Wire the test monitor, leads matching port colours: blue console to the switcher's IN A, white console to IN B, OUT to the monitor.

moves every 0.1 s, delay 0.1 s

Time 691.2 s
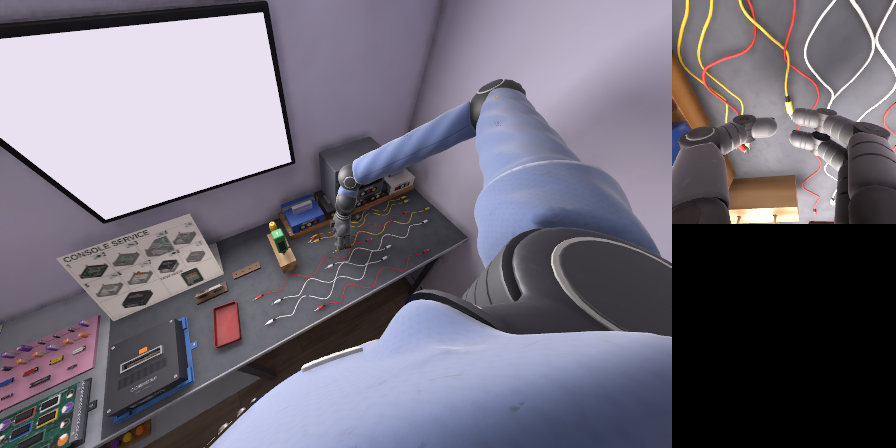C552 R499716391489599497534501406016t500480658i515519660m485518660e596564387 E471552

R504520497500483499500
R502519499500489499500
R499511499500495500500
hold
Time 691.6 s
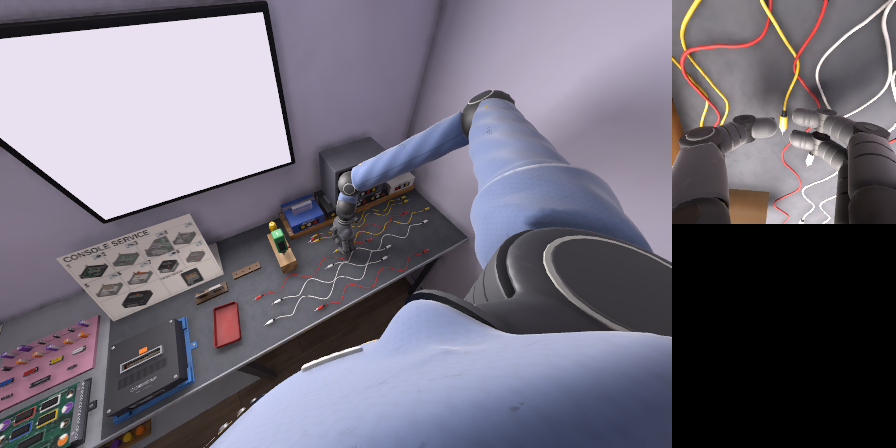C552 R500725390491599494554500416016t500480658i515519660m485518660e594570387 E471552

hold
hold
hold
R500502498
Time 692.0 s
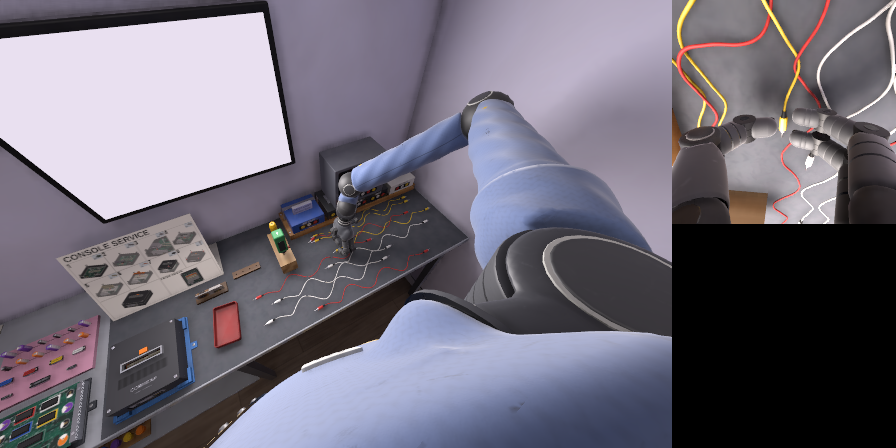C552 R501725390491599494554500416016t500480658i515519660m485518660e594570388 E471552

R499505498501501500500
R499507498
R499507498500502500500
R500506498
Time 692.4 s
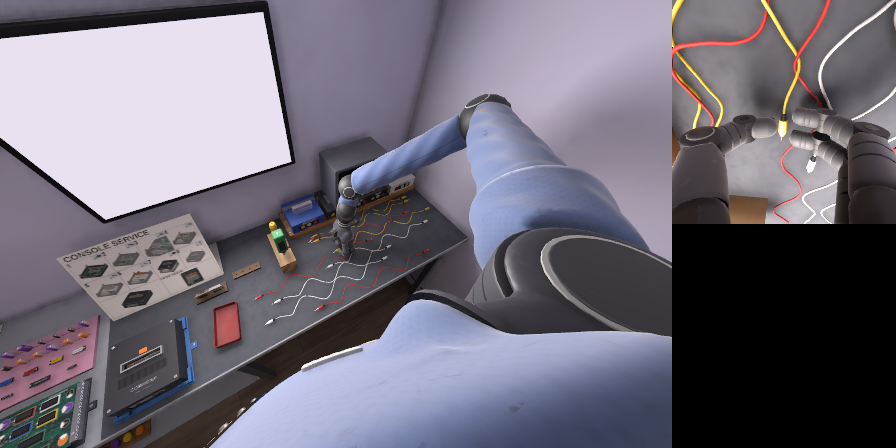C552 R500728390491599495553501415016t500480658i515519660m485518660e593572387 E471552

R500505499
R500504499
R499502499
R499500499
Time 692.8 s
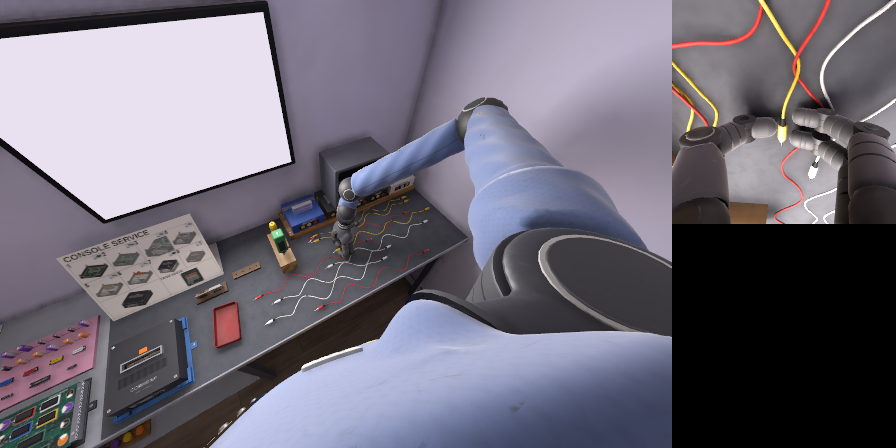C552 R501730390491599495552500415016t500480658i515519660m485518660e592574387 E471552

hold
hold
hold
R500498499t500504500i500495500m500495500
R500496499501501500500
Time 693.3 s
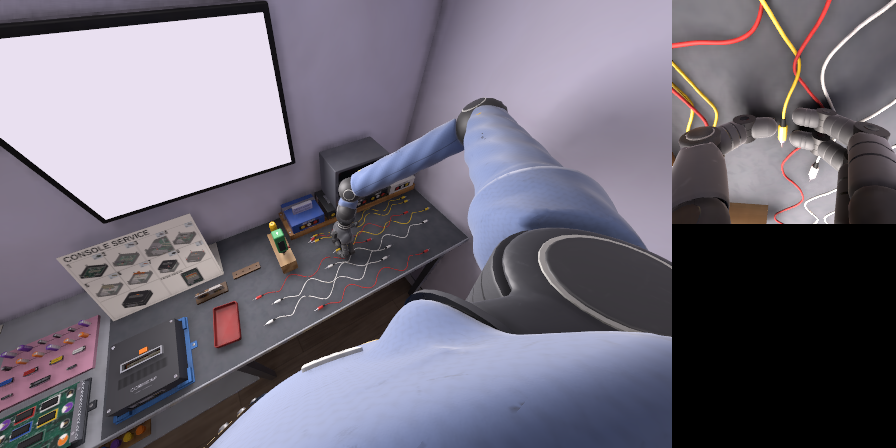C552 R500730390491599495552500415016t500480658i515519660m485518660e592574388 E471552

R500496499500502500500t500504500i500495500m500495500
R499498498500502500500t500504500i500495500m500495500
Ri500495500m500495500
R500498499500501500500t500503500i500495500m500495500
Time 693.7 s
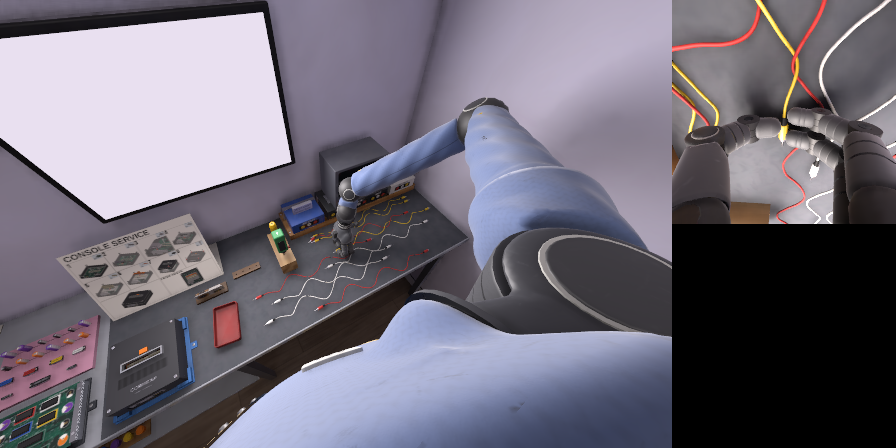C552 R500730390491599495550501413005t500485659i515512660m485512660e593574387 E471552

Rt500498500i500495500m500500499
R500499499t500505496i500497498m500494496
Rt500512492i500492494m500490493
Rt500518488i500488491m500485491
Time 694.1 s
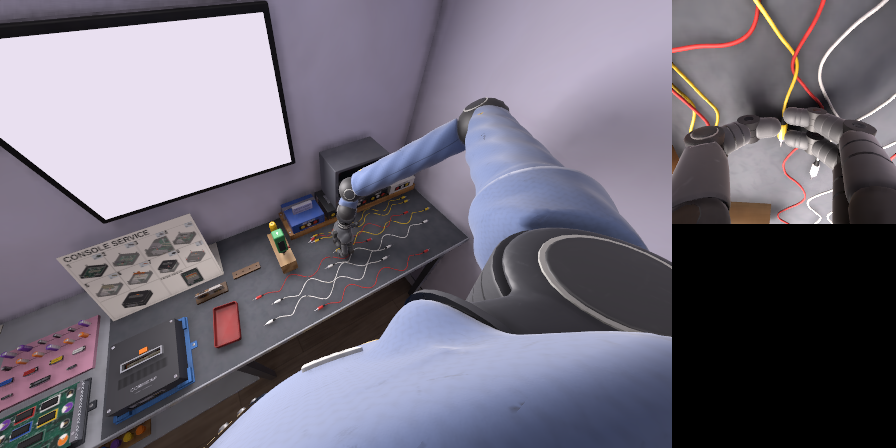C552 R501730390490599495550500413003t500485658i515509660m485511660e593574387 E471552

Rt500518489
R499495499501501499500m500484491
R499489499501502499500i500487492
R499479501500504500500
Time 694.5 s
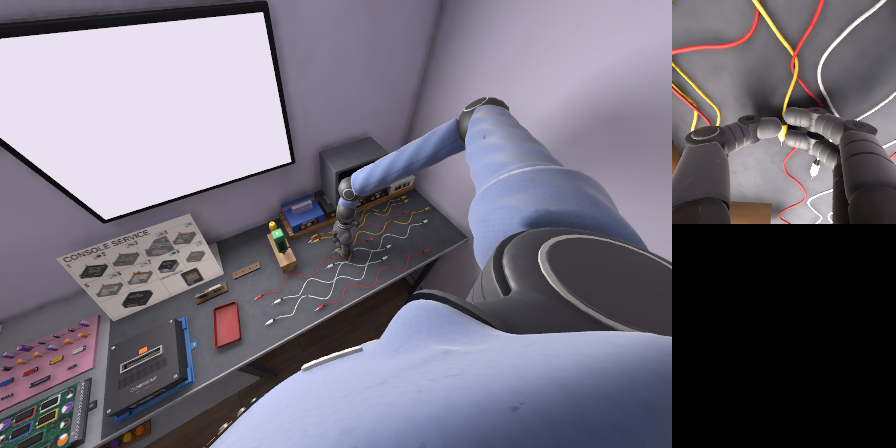C552 R500729390491600496549501413002t500486659i515509660m485512661e593574387 E471552

R500470502500507500500e512485498
R500466504500514500500e514484497
R500468507500522500500e513489496
R501478509499527500500e511495496
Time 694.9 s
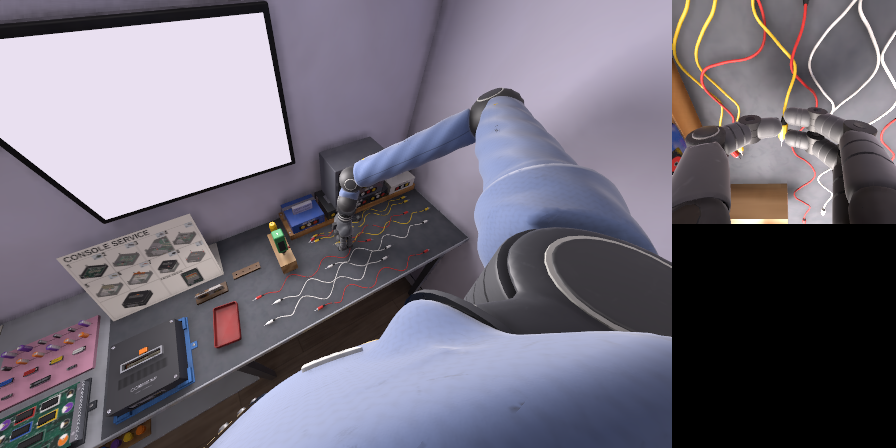C552 R501717392490599498533501406002t500486659i515509660m485512661e597568386 E471552

R500486510500530500500e507499497
R501492510500530499500
R501492510500531500500
R501492510500530500500
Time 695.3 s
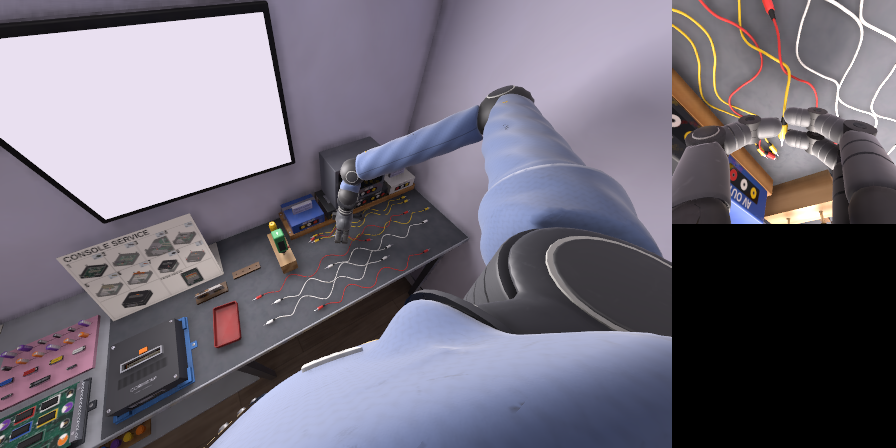C552 R501711397490599501489500401002t500486659i515509660m485512661e601566385 E471552

R501493510500530500500
R501493510501531499500e501501500
R501493510501531499500e498500501
R499494512500530500500e497502501
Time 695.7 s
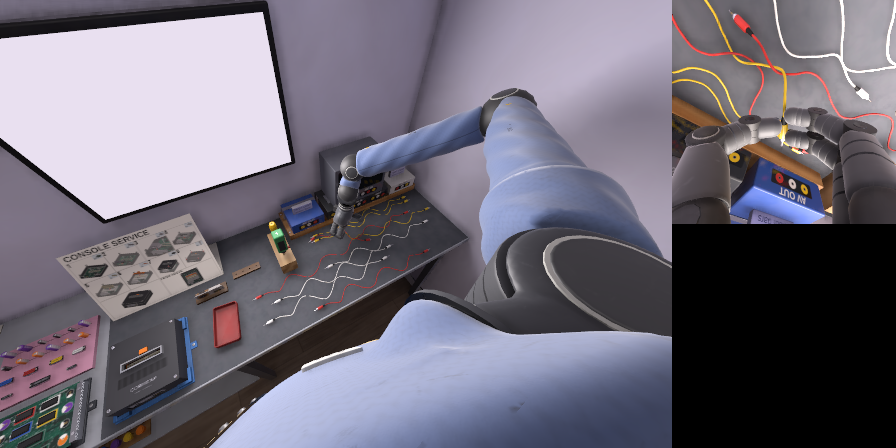C552 R502708402492599506445501416002t500486659i515509660m485512661e603568384 E471552

R498498515500529500500e494505502
R495504522501525500500e489507504
R492510528501519500500
R492512526500512499500
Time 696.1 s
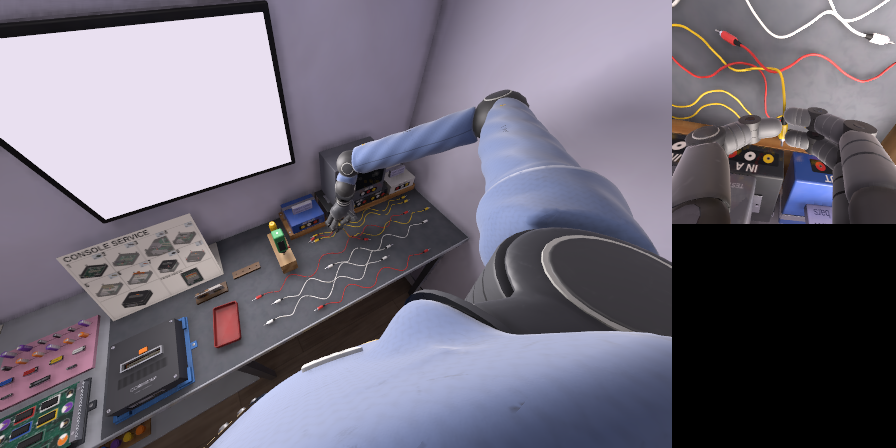C552 R501709411494599509417500445002t500486659i515509660m485512661e600569385 E471552

R492510519500505500500
R495505510501502500500
hold
hold
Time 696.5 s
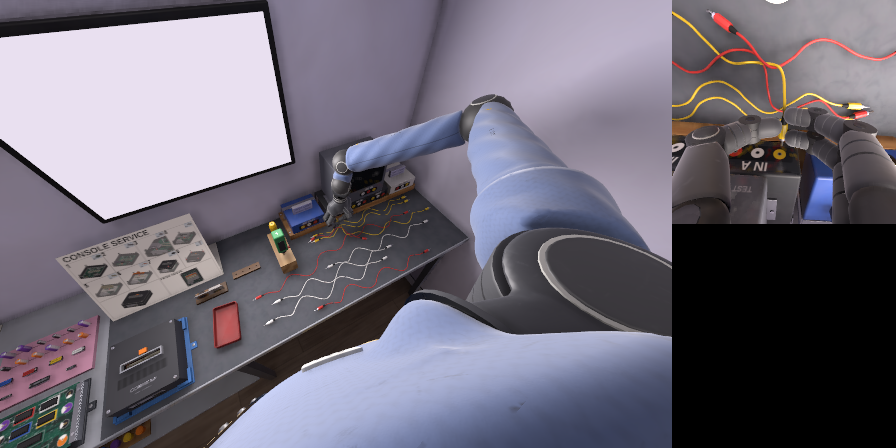C552 R498714418496600509412500452002t500486659i515509660m485512661e594572387 E471552

hold
hold
hold
R499499501
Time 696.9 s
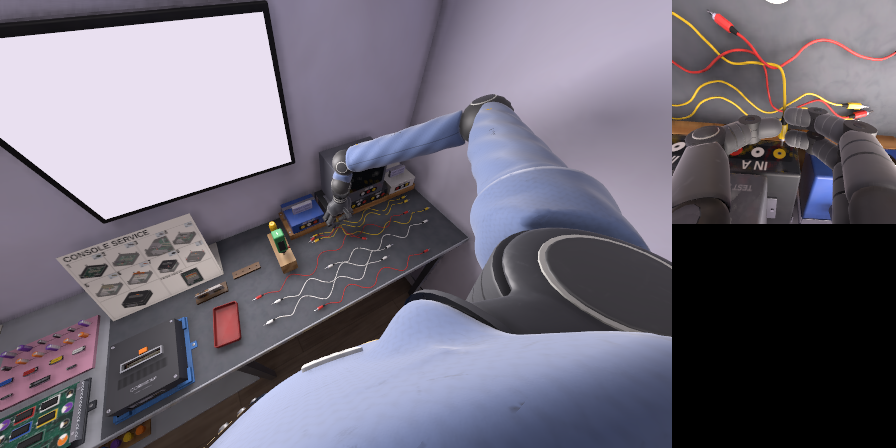C552 R498713418495599509412501452002t500486659i515509660m485512661e594572387 E471552

R498498503501500501500
R498498503
R499498502501500501500
R498498503
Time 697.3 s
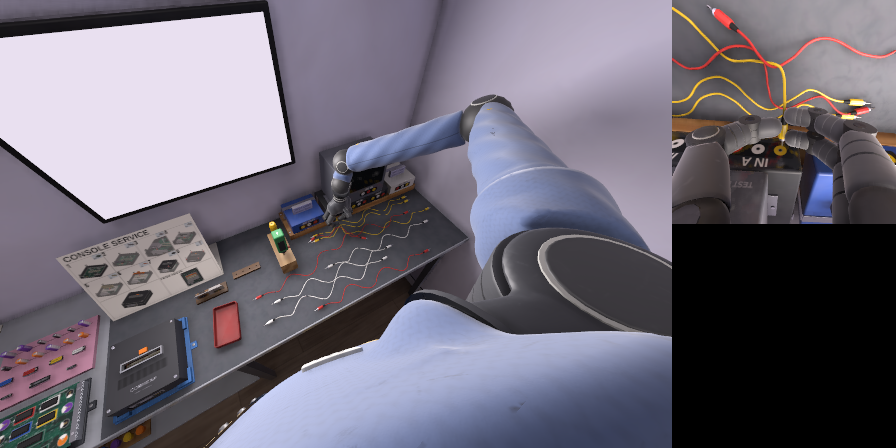C552 R498714420494599510412500452002t500486659i515509660m485512661e594572387 E471552

R498498503501500501500
R498499503
R498500503
R497500503
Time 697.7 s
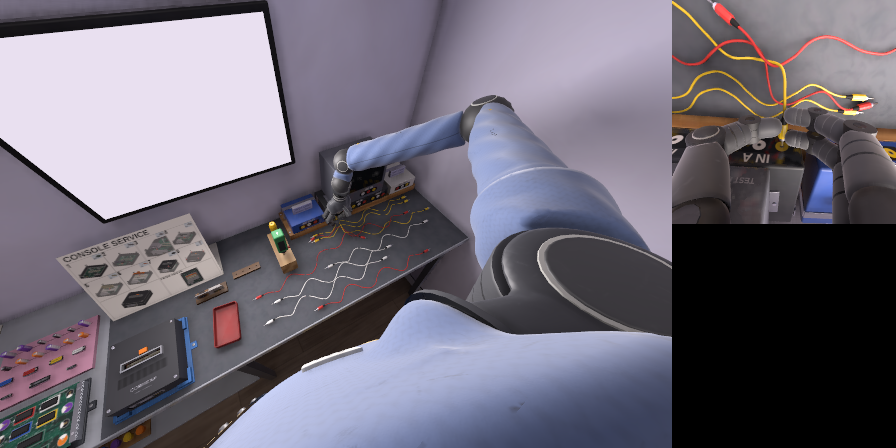C552 R497714422493599511412499452002t500486659i515509660m485512661e594573387 E471552

R497499503
R496498505
R495497507
R494497509
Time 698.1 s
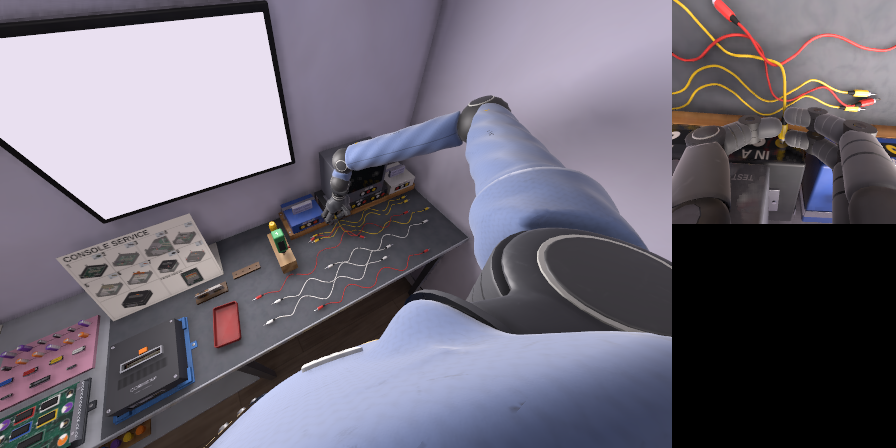C552 R496714424493599511412499452002t500486659i515509660m485512661e593573387 E471552

R494497509
R495497508
Re495498502
hold
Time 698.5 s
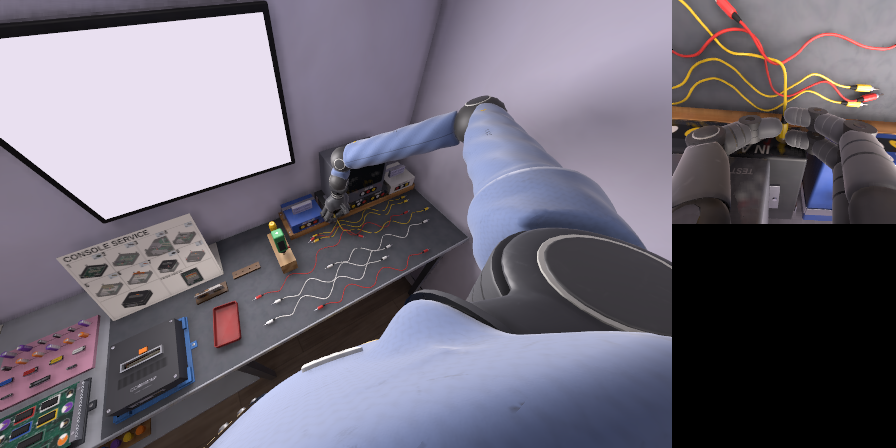C552 R495714426493599511412499452002t500486659i515509661m485512661e591573388 E471552

hold
R499497499
R501497495
Rt500518488i500486491m500482490
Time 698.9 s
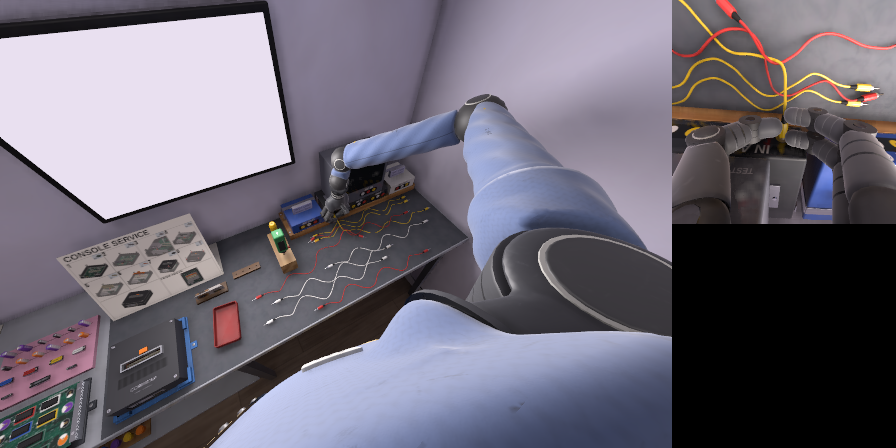C552 R495714426493599511412500452002t500486659i515509661m485512661e591573388 E471552

R501497495
hold
hold
R501498496501500500500
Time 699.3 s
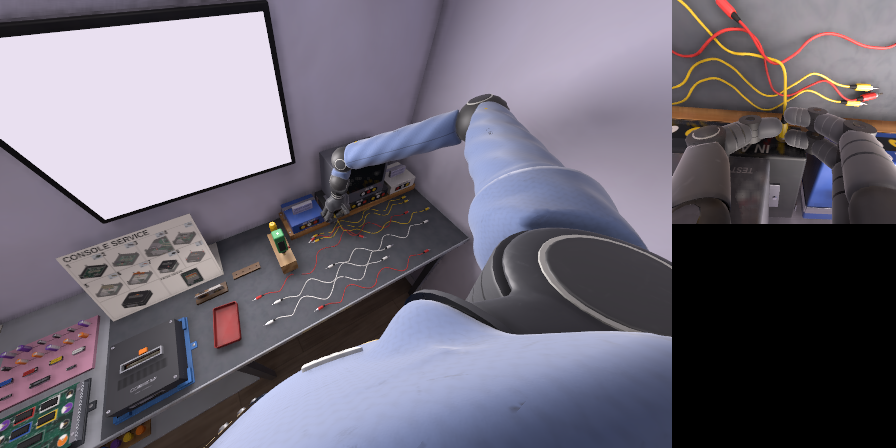C552 R495714425493599511412500452002t500486659i515509661m485512662e592572387 E471552

Rt500513491i500491493m500488492
R501498497t500502497i500501497m500498496
R501497497499500499500t500495499i500508499m500506498
Rt500493500i500510500m500507499
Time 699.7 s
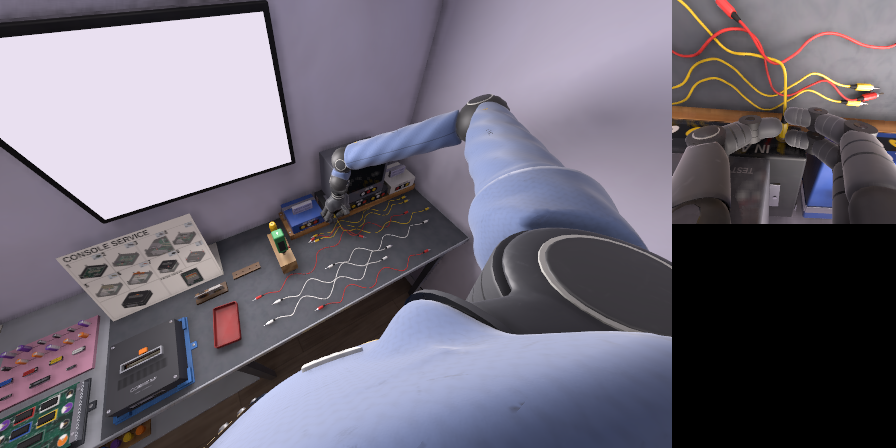C552 R495714425493599512412500452003t500486658i515510660m485513661e592572387 E471552

Rt500493501m500507500
R500499498i500504500m500503500
Rt500499500i500501500
hold
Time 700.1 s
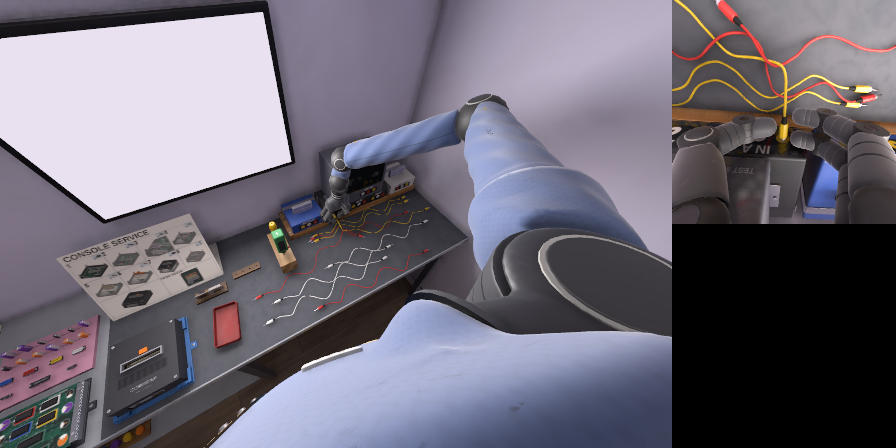C552 R496713425494599511412500452017t500479659i515519660m485519660e592572388 E471552

Rt500501500
R500495498
R501489496
R506482491500502500500
R514478484500505500500
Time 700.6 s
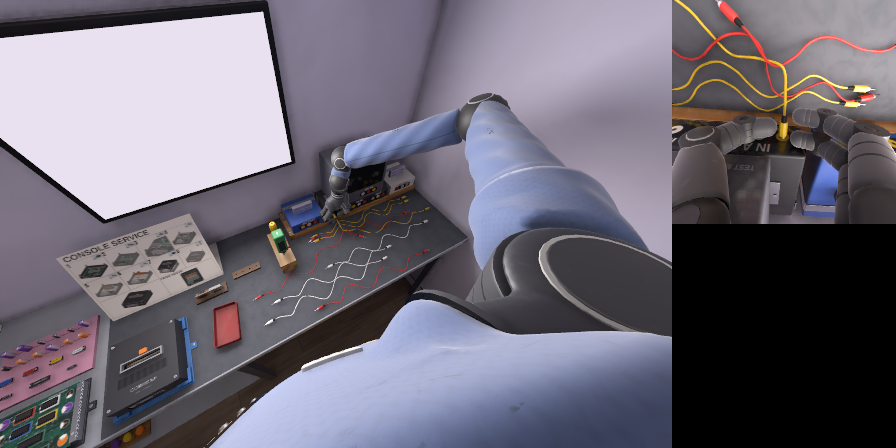C552 R496712424494599511412500452016t500480659i515519660m485519660e592571388 E471552

R525479477500510500500
R538484471500516500500e539492484
R549490475500521500500e544493480
R558496487499523500500e545494477
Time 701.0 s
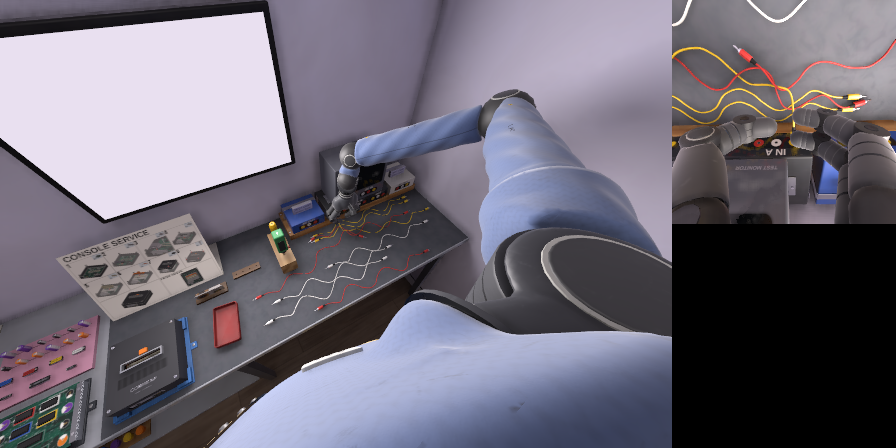C552 R507704415495599512406500466016t500480659i515519660m485519660e605568383 E471552

R562500499499523500500
R562502508499523500500
R562504511499523500500
R562504512499523499500e532496477
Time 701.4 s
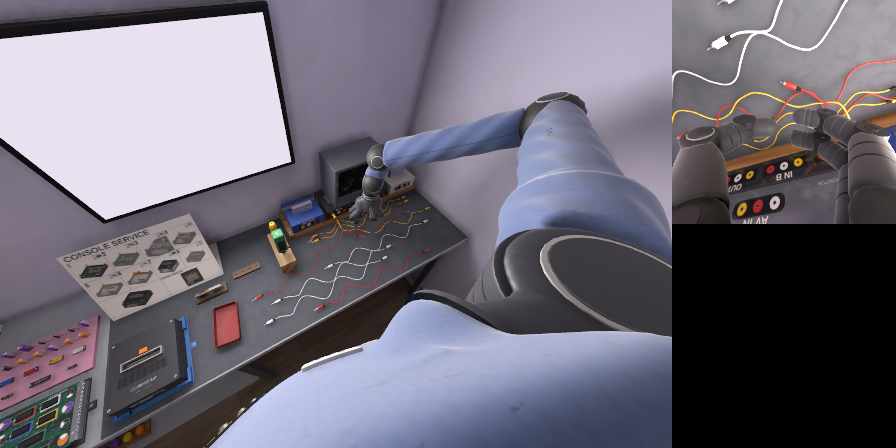C552 R533704414499599513400499501016t500480659i515519660m485519660e624566372 E471552

R562503512500522499500e527494479
R563503512500523499500
R562503512500523500500
R563503512500523500500
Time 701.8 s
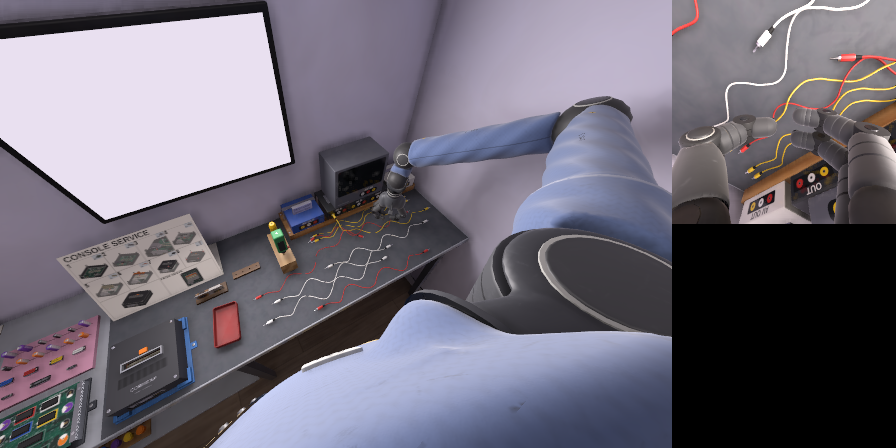C552 R560706420504599511406500535016t500480659i515519660m485519660e637564361 E471552

R563503512500522500500
R563503512500522500500
R562505512500523499500e511496489
R559510511500523499500
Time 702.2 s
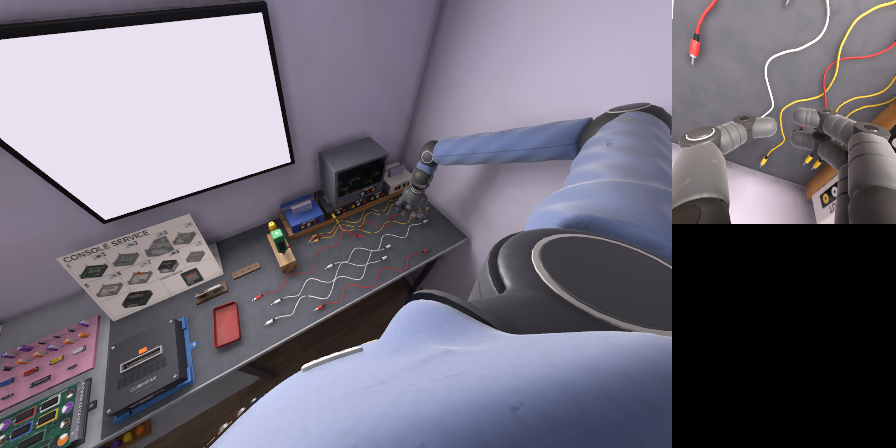C552 R588708426506599508423499564016t500480659i515519660m485519660e647563352 E471552

R547518510500521499500
R531528505500517499500
R515530502501512499500
R504525500501508500500
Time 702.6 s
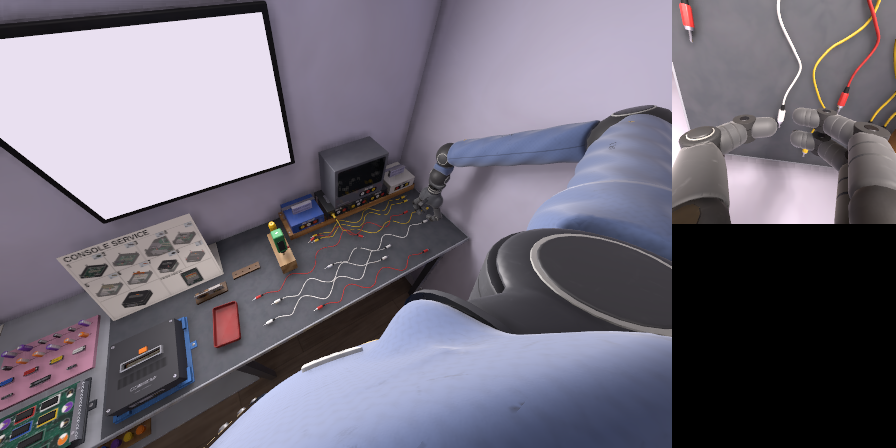C552 R609717430509600505447501585016t500480659i515519660m485519660e647564351 E471552

R500515498501504500500
R499505497
hold
hold
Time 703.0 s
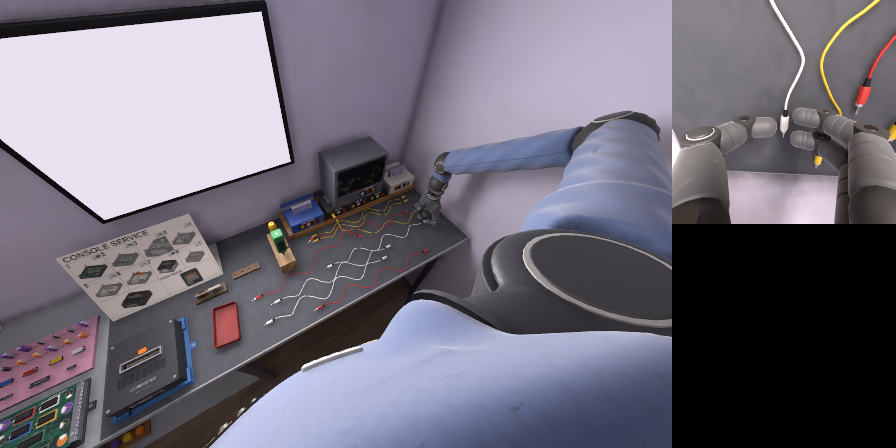C552 R610725430509599505454500589016t500480659i515519660m485519660e645567353 E471552

hold
hold
hold
R499498499
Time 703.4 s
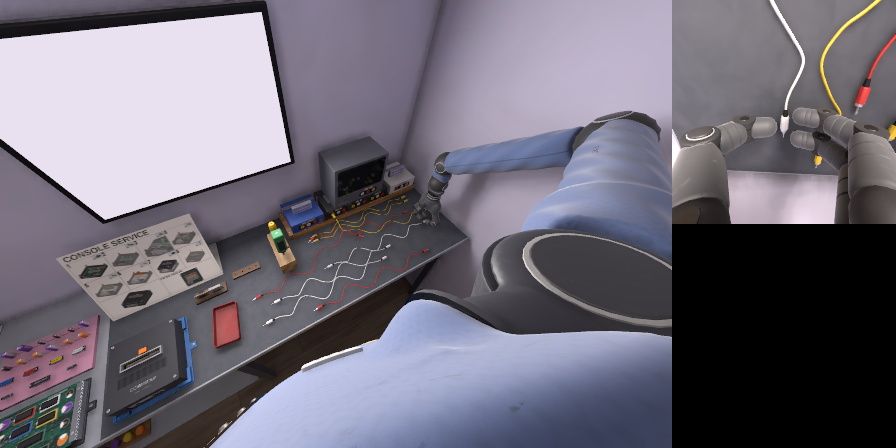C552 R610725430509599505453500588016t500480659i515519660m485519660e645567353 E471552

hold
R499498499
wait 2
R500502499500501500500
R500507500
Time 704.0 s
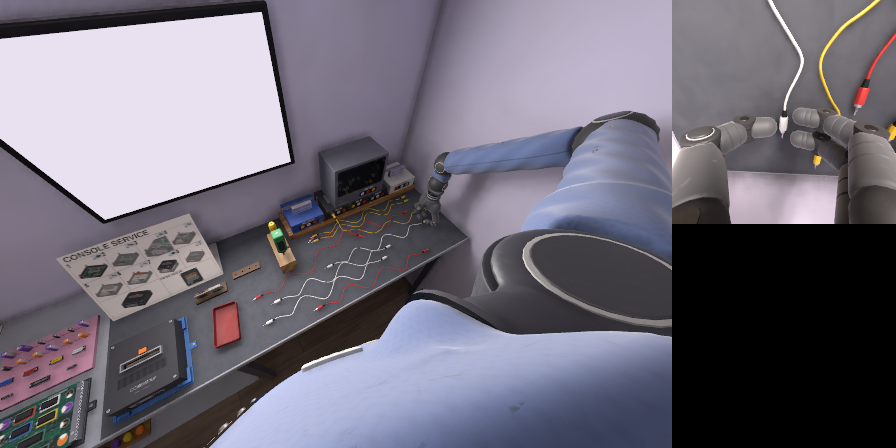C552 R610725430509599505453500589016t500480659i515519660m485519660e645567353 E471552

R500509500
R501507499500501500500
R500505499
R499504499
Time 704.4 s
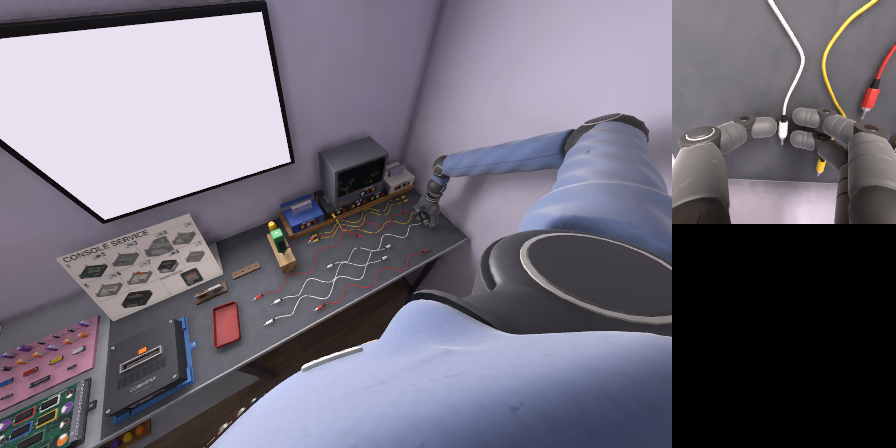C552 R610729430509599504455500589016t500480659i515519660m485519660e643569355 E471552

hold
hold
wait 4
R501498498
hold
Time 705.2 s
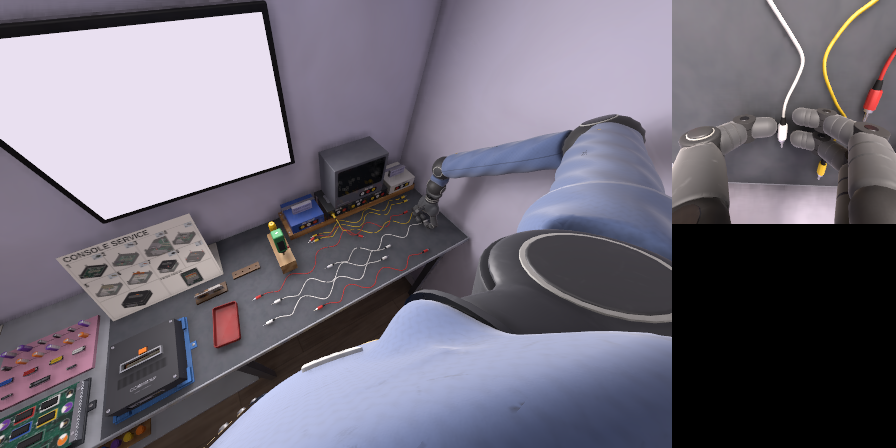C552 R610730431509599505455500589016t500480659i515519660m485519660e642570355 E471552

Ri500499501
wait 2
R499497499500499500500t500505500i500495500m500495500
R499496499i500495500
R499497498500498500500i500494499m500495500
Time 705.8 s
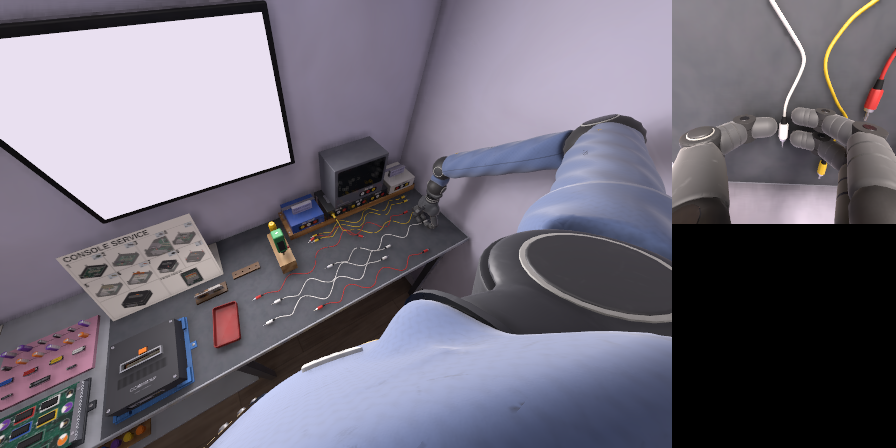C552 R610730430509599504454500589014t500481659i515517661m485518660e643569355 E471552

R500498498t500504500i500494500m500495500
R500498499500498500500i500495500m500495500
Rt500503500i500495500m500495500
Rt500503498i500497498m500497498
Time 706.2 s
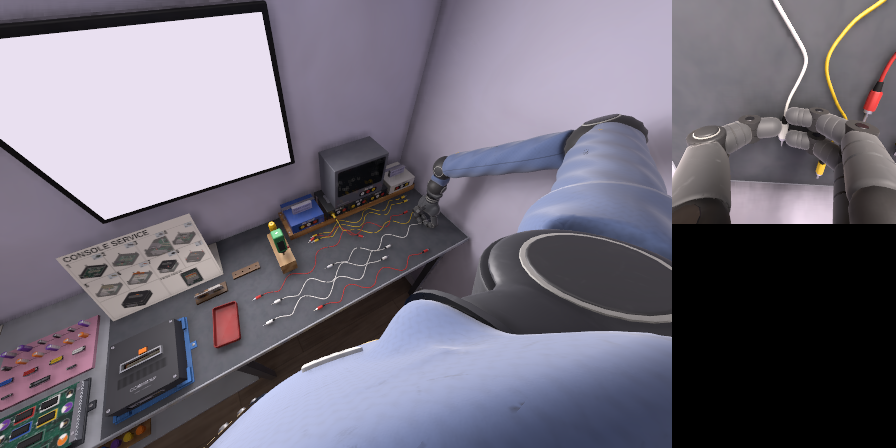C552 R610730430509600505452500588003t500486659i515510660m485513660e643569355 E471552

Rt500510494i500492495m500491495
Rt500516489i500487492m500486492
Rt500518488i500485491m500484491
hold
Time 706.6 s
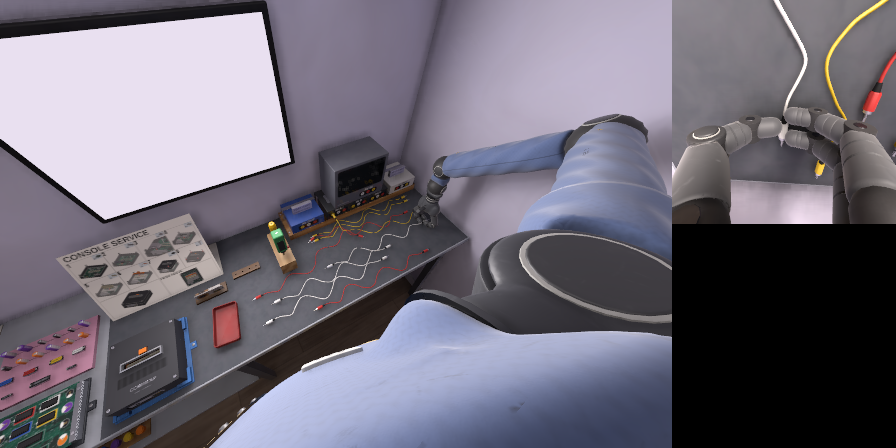C552 R610730430509600505452500588002t500486659i515510661m485512661e643569355 E471552

R499496498
R498490498500499500500t500518488
R495480498500498500500i500484490
R492469497500497500500
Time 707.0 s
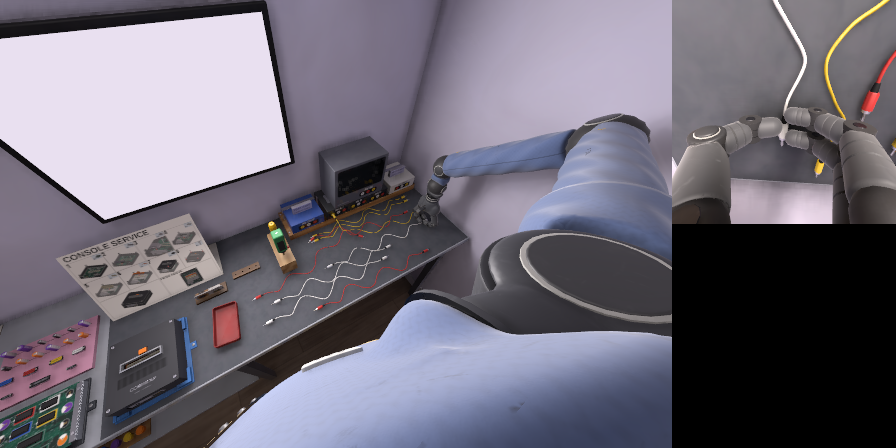C552 R610728430509600505451500587002t500486659i515510661m485512661e644569354 E471552

R485460493500495500500e508485494
R474456486500492500500
R462459479500489499500
R451474469499487499500
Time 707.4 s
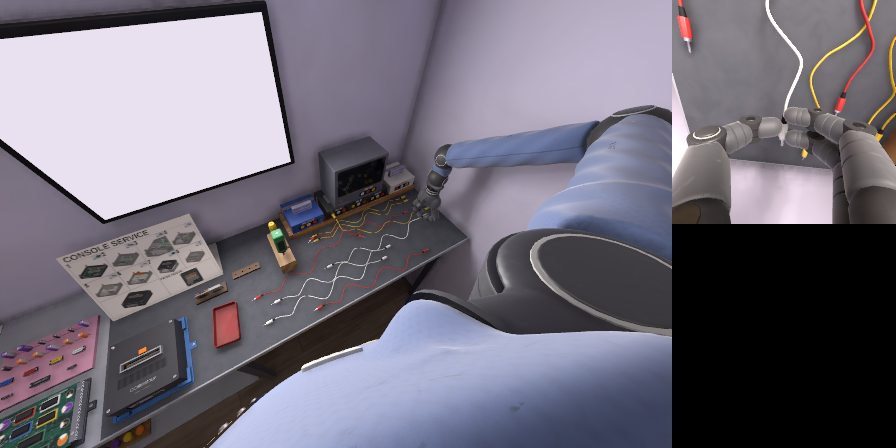C552 R603713428508599506444499583002t500487659i515509661m485512661e648562349 E471552

R445488463499486500500
R441495461499485500500
R443497461499486500500e487503514
R443498460499486500500e483502518
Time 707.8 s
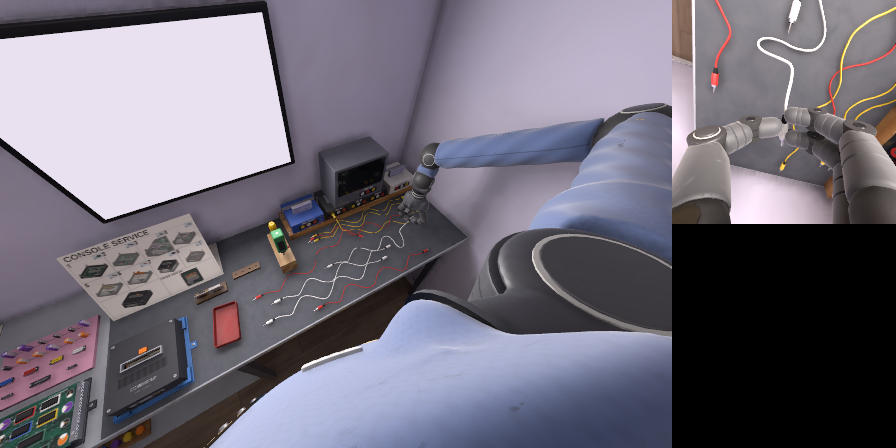C552 R581706414508599508428500570002t500487659i515509661m485512661e648562350 E471552

R443498461499486501500
R443498461499486501500
R444498461499485500500
R442498463499484500500e468511526
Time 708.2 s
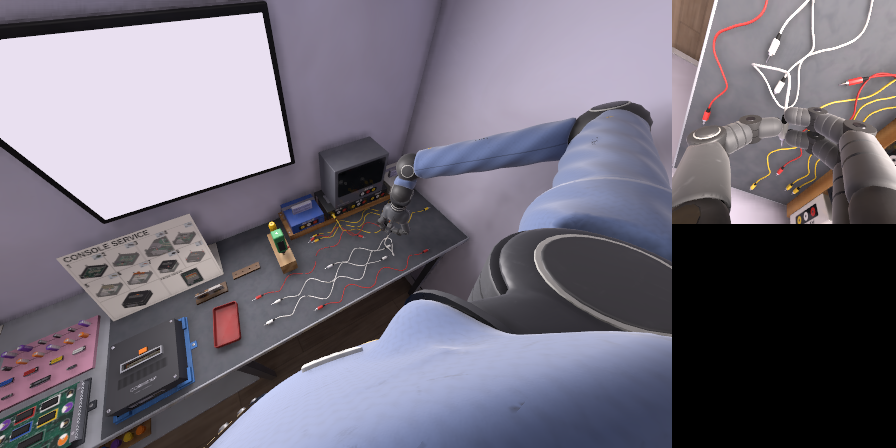C552 R556706397506599509415500553002t500487659i515509661m485512661e640564359 E471552

R438499469499483500500e461510531
R435499480499479500500e453511533
R434499493499476500500e451512531
R433499505499474501500e449508529
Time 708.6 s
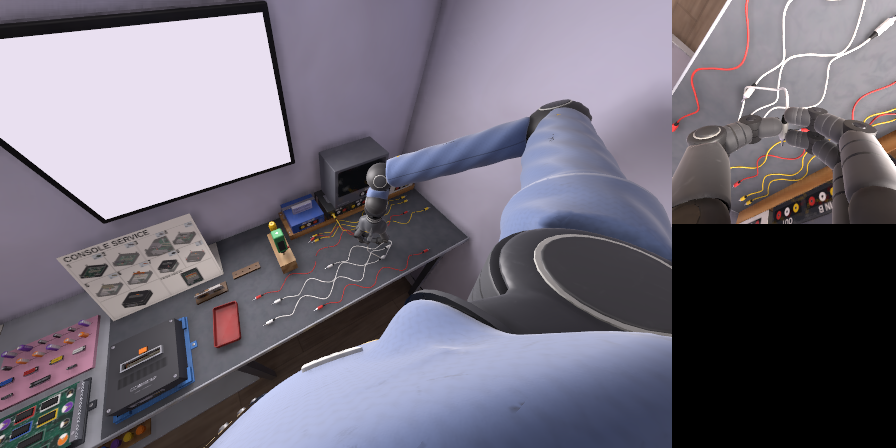C552 R529705385504600509404501528002t500487659i515509661m485512661e623569373 E471552

R433500512499472501500e447506527
R434499515499472501500e447505524
R436500515500473501500e446504521
R437503517500474501500
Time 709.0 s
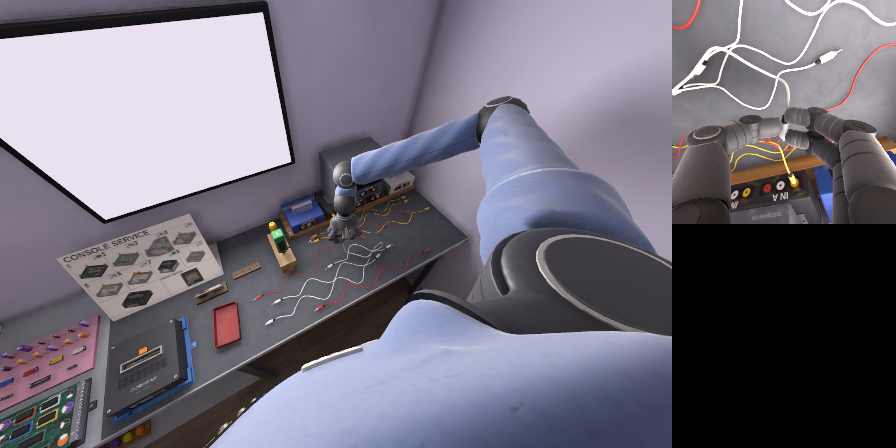C552 R501706389499600508401500487002t500487659i515509661m485512661e599572385 E471552

R443506519500478501500
R453511520500484500500
R465513519501490500500
R477512515501495501500
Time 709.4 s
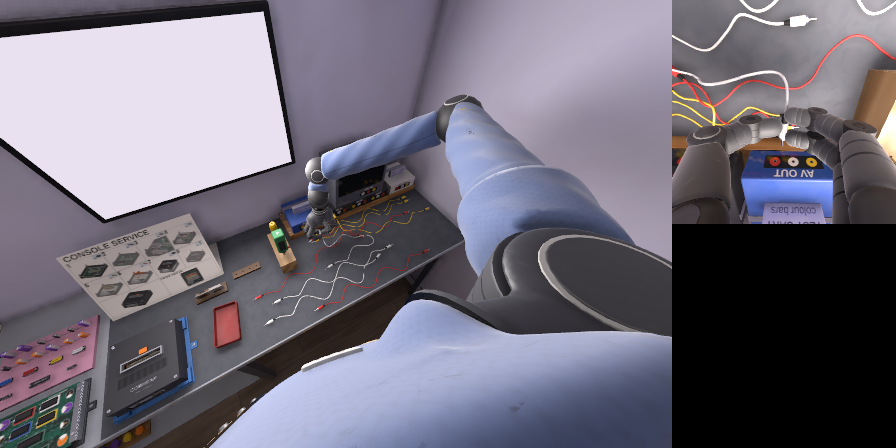C552 R476709398497600507411500455002t500487659i515509661m485512661e577575392 E471552

R487507510
R496502504
hold
R500499498
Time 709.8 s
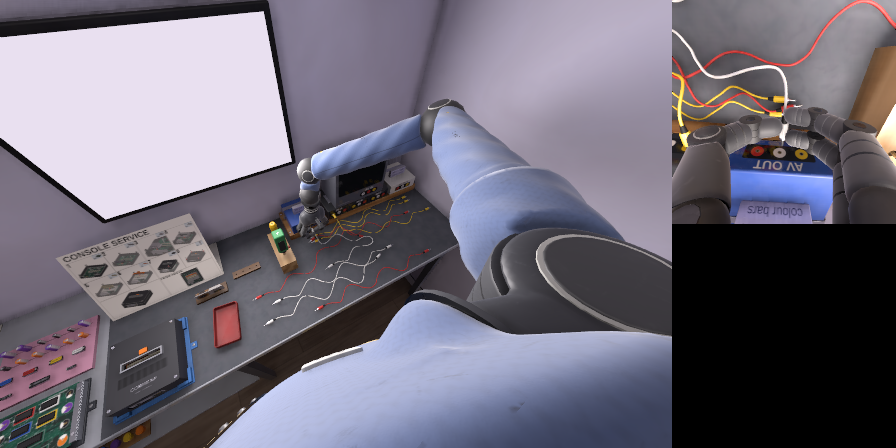C552 R470713403496600507413500451002t500487659i515509661m485512661e570577393 E471552

Re497497501
hold
R499498499500499500500
hold
